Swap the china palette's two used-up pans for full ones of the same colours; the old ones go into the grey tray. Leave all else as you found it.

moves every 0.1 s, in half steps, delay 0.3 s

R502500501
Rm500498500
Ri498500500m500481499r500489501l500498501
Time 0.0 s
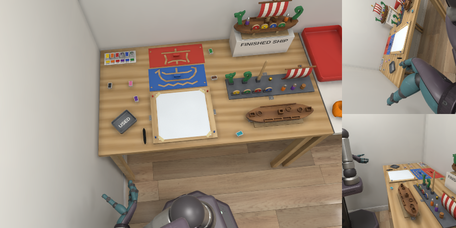C565 R436783299443502582575542551096t515488623i521606624m504606625r487607622l472604602e502715271

Ri496500500m500456485r500458494l502476507
Ri495500500m502446462r502437467l506446496
Rm502460457r503451448l507440468
Ri498500500m502484470l505463455
Rl501490466
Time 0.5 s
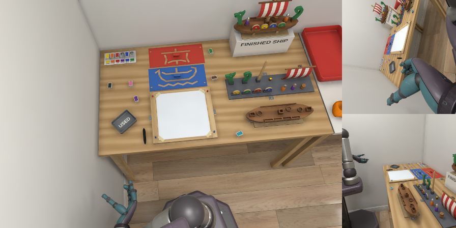C565 R436783299443502582575542551085t515488623i518605624m504571616r487575619l473588608e502715271

Rm500499494l500500486
Rm500500496r500500498l500502495
Rm500500497r500501496l500501497 B504499496
B515495488
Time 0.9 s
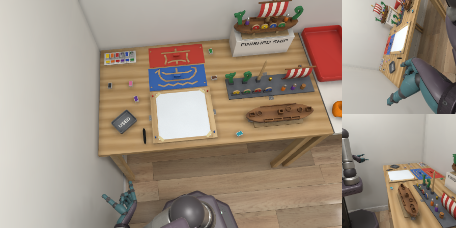C565 R436783299443502582575542551072t515488623i515605624m506544579r490540571l479538566e502715271

Rr500500498 B529489476
Rr500500499 B543483465
B551480456
B555479453
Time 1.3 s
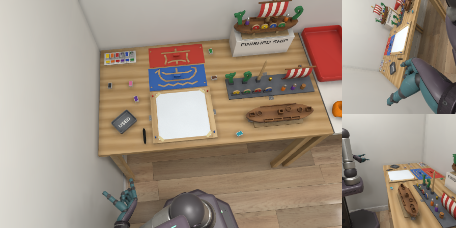C565 R437783302444502583576542550072t515488623i515606624m506544575r490540567l478539560e502715274

B554479454
B549481459
B539485466
R501498496 B526490477
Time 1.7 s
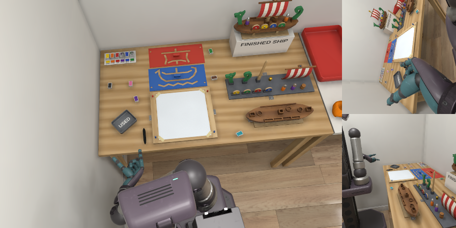C565 R445783338456502590582542539072t515488623i515606624m506544575r490540566l478539560e505715297

B511495490
hold
hold
hold
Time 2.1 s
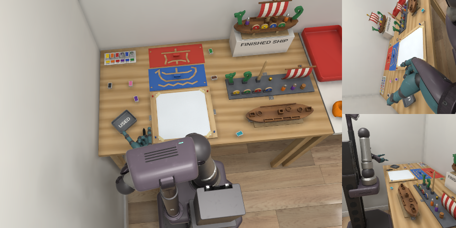C565 R452783361464502593585542532072t515488623i515606624m506544575r490540566l478539560e509715317

hold
hold
hold
hold
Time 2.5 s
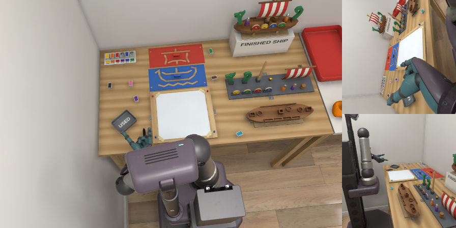C565 R452783360464502593585542532072t515488623i515606624m506544575r490540566l478539560e510715317

R491502521500498500500t500504501i500496501
R480506543498496498500t500512501i500489501
R464512578497492497500t500512501i500487501
R453518602495488495500t500513500i500487500
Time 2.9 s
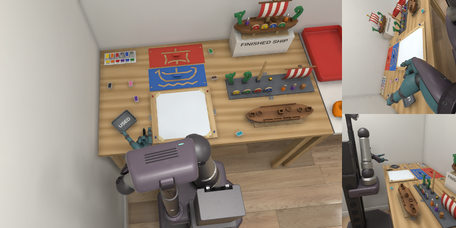C565 R452783360464502593585542532072t515488623i515605624m506544575r490540566l478539560e510715318

R448520622495482493500t500512500i500487500
R448522630494478490500t500513500i500487500
R453522635492474488500t500513500i500487500
R457520638490470488500t500511500i500495500
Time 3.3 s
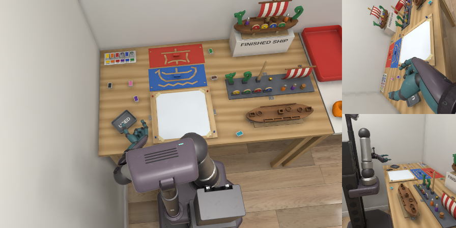C565 R446785372460504591584541535048t515503624i515589625m506544575r490540566l478539560e507715319

R462520641491466486500t500502500i500495500
R466520642491462484500t500502500
R472520643490460479500t500499500i500499500
R476520644491456477500t500509499i500492499m500500499r500500499l501500499
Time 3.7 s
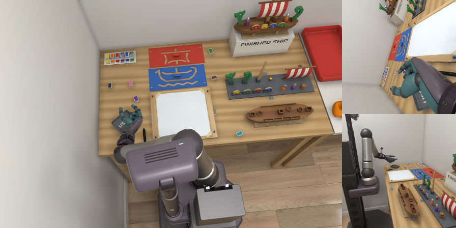C565 R437789394448511585581537545027t515518624i515576625m506544574r490540566l478539560e504716322

R481520647491452475500t500502500i500499500m501500500r499500500e482508537
R485520648492450474500t500508499i500492499m500500499r500500499e478512542
R491520650492446470500t500498500i500503500m500500501r500500501
R496518649493444468500
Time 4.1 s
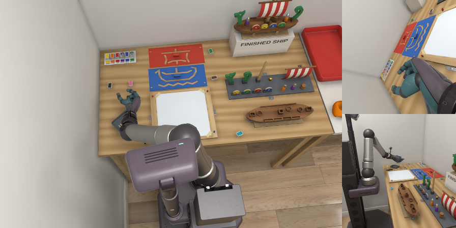C565 R432792416433521571573532560020t515522624i516570625m506544574r490540566l479539560e502717327

R502518646496444464500
R507520641498444465500
R511520634500446465500
R515518626502448466500r500500499
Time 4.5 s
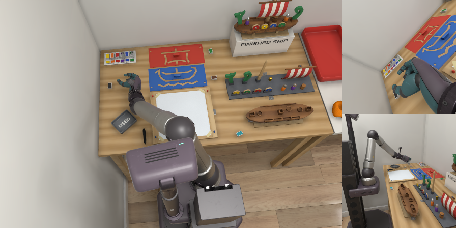C565 R428796439420535548557524578021t515521624i516572625m506544575r490540567l479539559e498719336

R516514622503448466500
R517510625508444465500
R520510630512442466500
R524512622513446468500
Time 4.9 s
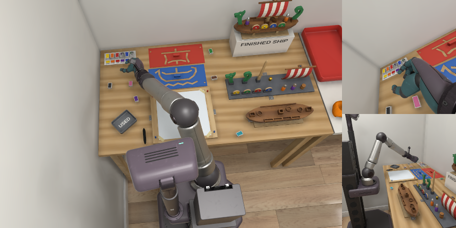C565 R429800457417549526539516591023t515521624i516573625m506544575r490540566l479539559e502725355

R525514608514452472500
R521518582513462478500
R517522561510470484500
R512522538507482489500
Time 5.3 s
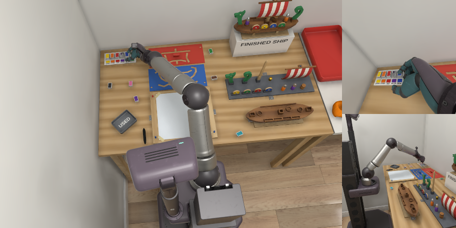C565 R431803476424564504511507599023t515521624i516573625m506544575r490540566l479539559e513737377

R507520522505490495500
hold
hold
hold
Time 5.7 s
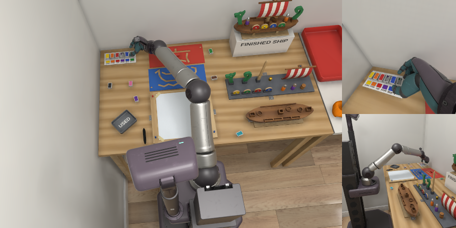C565 R434807488432573494492501600023t515521624i516573625m506544575r490540566l479539559e516749388

R502498498500500500500
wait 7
R503496497
hold
hold
hold
hold
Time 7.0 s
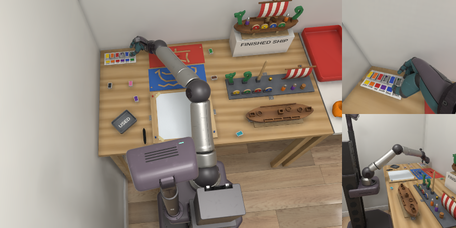C565 R434809489432573494491500600023t515521624i516573625m506544575r490540566l479539559e517751390

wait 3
R498522508500498500500
R495544515
R495554515
R498542510500498500500
R502524502
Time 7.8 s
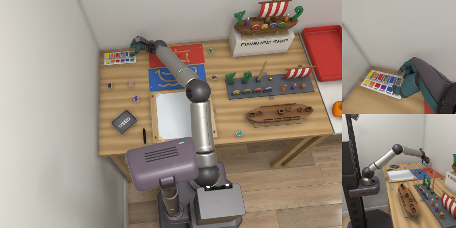C565 R434809489432573494491500600023t515521624i516573625m506544575r490540566l479539559e517751390

R502514498
hold
hold
hold
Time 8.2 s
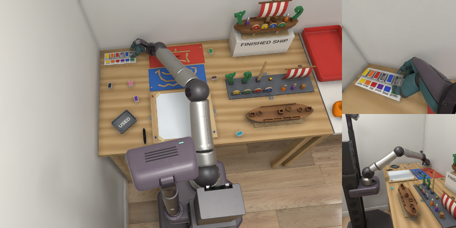C565 R433816491432573493490500599023t515521624i516573625m506544575r490540566l479539559e516756393

R502498498
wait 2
Rt500504500i499497500
R502500498
Rt500504500i500497500
Rt500503500i500496500
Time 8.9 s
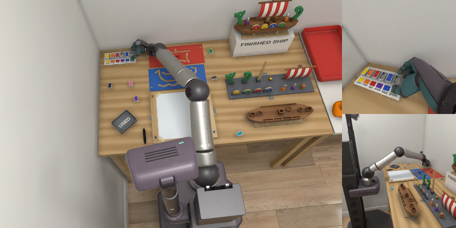C565 R433818491432573493490500599023t515521624i516573625m506544575r490540566l479539559e516757394

Rt500503500
R500496498t500503500i500497500
R500486498t500502500i500498500m500500499
R500474498t500506499i501494499m500500497r500500498l500500499
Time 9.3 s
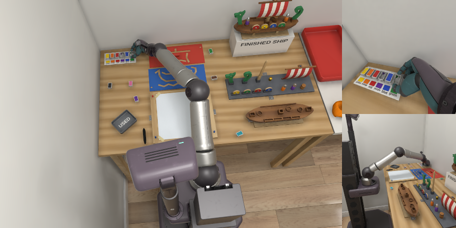C565 R433818491432573493490500599017t515525624i515570625m506544575r490540566l479539559e517757394

R502452492500498500500t501510497i502490497r500500497l500500497
R500436480500494500500m500500497r500500497
R499432449500482502500t501511498i501489498m500500497r500500497l501501497
R499438414499472506500m500500497r500500497
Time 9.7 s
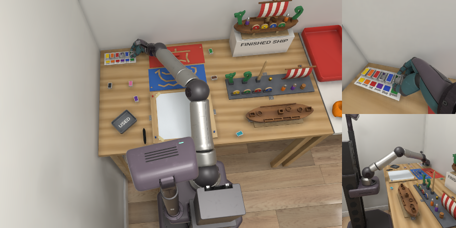C565 R433817491432573493490500599015t515526624i515568625m506544573r490540565l479539559e516756393

R497458387498462510500m500500497r500500497l501501498
R496476370497456512500i501489497m500500497r500500497l500500498
R494488361498452510500e585490488
R492494359499450506500t500510497i501490497m500500497r500501497l500500498e574494490
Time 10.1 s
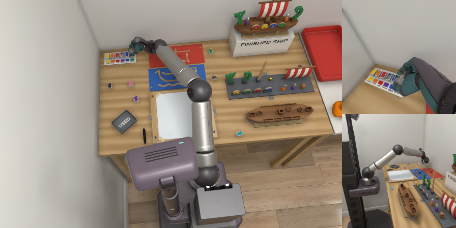C565 R433808486432573489485500599013t515527624i516567625m506544570r490540562l479540555e520751390

R493496357500450502500i501491498m500500497l500501498e560494487
R491498357500450498500t501511497e548492486
R491498357500450498500i502490497m500501498r499501499l500501499e538492486
R491498359500450498500i502489497
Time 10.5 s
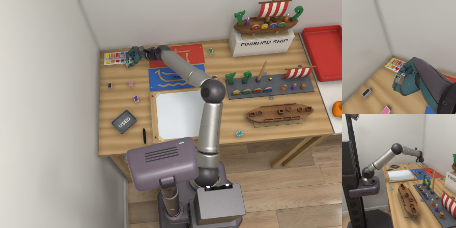C565 R432804463434569471459500591013t515527624i515567625m507544566r490540558l479540553e533747387

R491498359500452498500m500501499r500502499
R491498359502452498500
R491498357502452498500
R491498357505450497500
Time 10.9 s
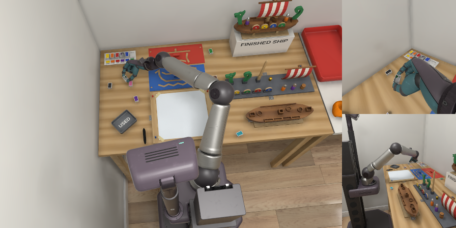C565 R431804443443570457439500579014t515527624i515567625m507544563r490541557l478541551e539745384

R489496356512450492500
R489496356523452487500
R489498366530456484500
R492506381532462487500
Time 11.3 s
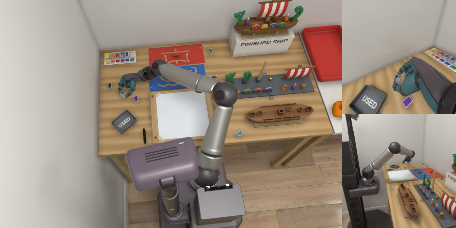C565 R429804417459571443419500558014t515527624i515567625m507545563r490543556l478541551e542743382

R494516408525470491500
R496524434515478495500
R499526459509486498500
R501524476
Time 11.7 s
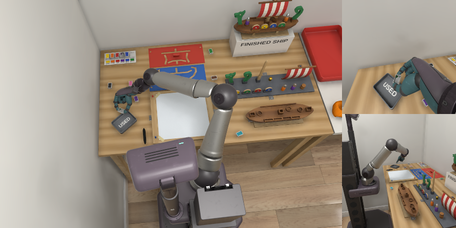C565 R428804398477580445408500539014t515527624i515567625m507545563r490543556l478541551e539736376

R501516488
hold
hold
hold
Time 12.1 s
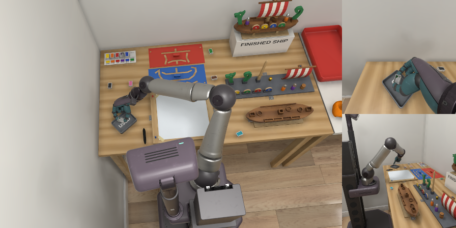C565 R428809387486586450404500527014t515527624i515567625m507545563r490543556l478541551e538735375

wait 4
R501508496
R497520493500498500500
R497532493
R499536496
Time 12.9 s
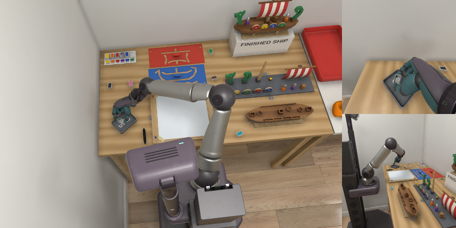C565 R427810387486586450404500526014t515527624i515567625m507545563r490543556l478541551e538735375

R500532498
R502524498
R502514498
hold
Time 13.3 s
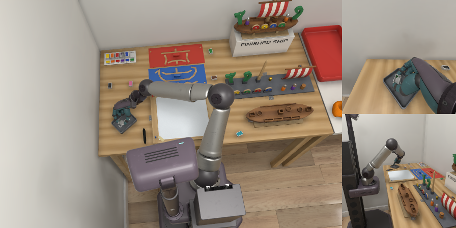C565 R427813386487586450403500526014t515527624i515567625m507545563r490543556l478541551e537737377

hold
hold
hold
R502500498t501505499i501495499
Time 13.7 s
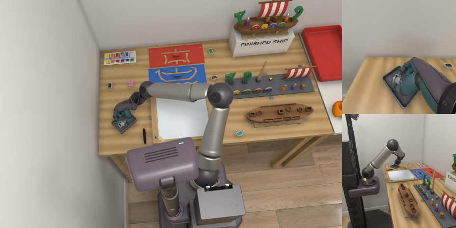C565 R427817386487586450403500526014t515527624i515567625m507545563r490543556l478541551e537739379

Rt500501500i500499500
R502498498t500498500i500502500
R500492498t500496500i500504500
R500482498t500496500i500504500
R502470498t500496500i500502500m500500501r500500501l500500501
R508452502i500501500m500499505r500500503l500500503
R516438510500504500500m500499506r500499503l500499503
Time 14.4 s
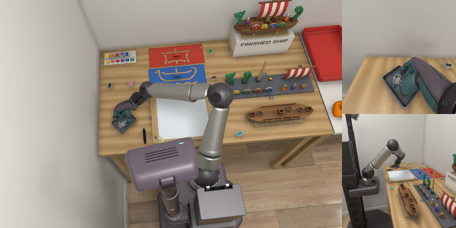C565 R427817386487586450403500526018t515525624i515570625m507545563r490543556l478541551e537739379

R540432531496512501500t500499500i500501500m500500506r500498506l501498505
R567440558489520504500m500500506r500499504l500499503
R591458580482526506500m500500505r499500504l500500503
R603476591475530511500r500500502l500500502
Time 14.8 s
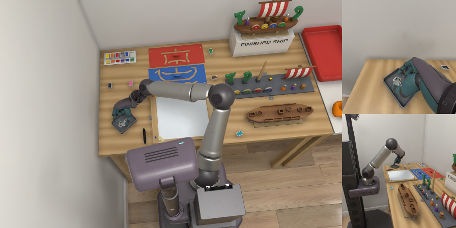C565 R428811386486586450403500526022t515521624i515572625m507544567r490542559l478541553e538736376

R608488594473532512500r500500502
R610492594473532512500l500500501
R613494593481532510500r500499501
R613494593488532506500r500499501l501500501
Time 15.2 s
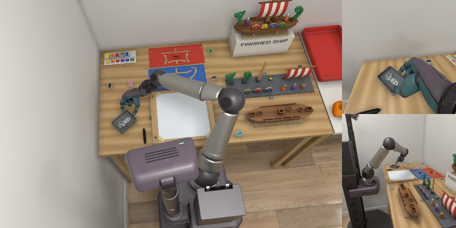C565 R439804397478581446408500538023t515521624i515573625m507544573r490541564l478540558e547735371

R611494592495532503500m500500501r500499501
R609494592498532502500
R609492590500532500500l500499501
R609492590500534500500
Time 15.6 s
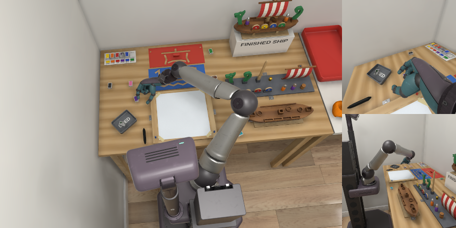C565 R456802412463573442416500554023t515521624i515573625m507544574r490540565l478540559e559739370

R609492590500534500500
R609494592500534502500e533516491
R609494592500532502500e530520496
R609492592500532502500e527520500
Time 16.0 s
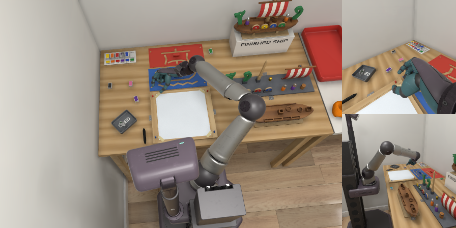C565 R471801426454572448425500567023t515521624i515573625m507544574r490540566l479539560e565740366

R607492589500532500500e520518502
R607492589500534500500
R607494589500534500500
R607492589500534498500
